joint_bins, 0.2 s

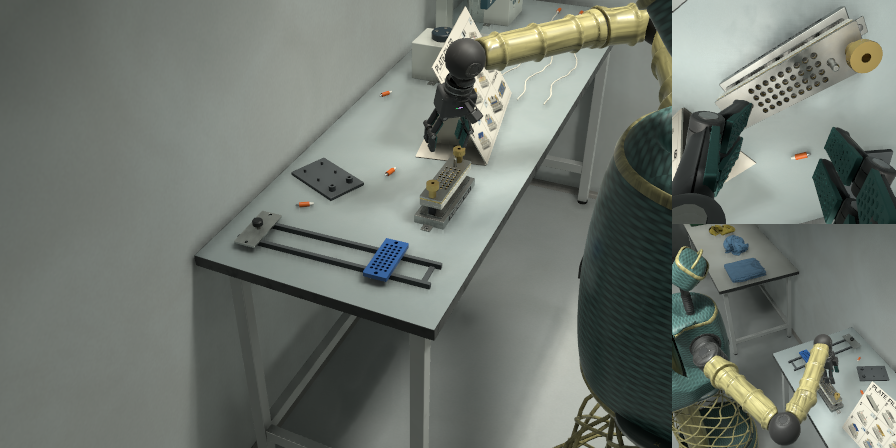R joints 111 76 71 125 -100 -86 96, 622 -417 179, 22 -14 -96, 72 69 7, 66. Torso joints 614. Base. Camera 13 1145 1140, 41 -70 -58, -88 -47 -5

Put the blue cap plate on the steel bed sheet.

129 127 126 134 121 134 109 150 128 128 128 128
